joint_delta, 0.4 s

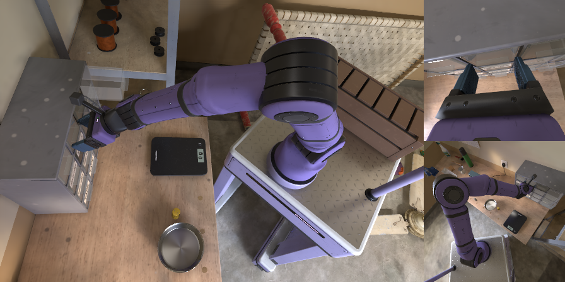R joints 17 37 -40 113 136 27 56, 709 -585 255, 57 -56 -60, -71 -71 -1, 72. Camera 830 -150 896, -49 -22 -84, -64 75 18

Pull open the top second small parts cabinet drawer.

R502500501499498499501494
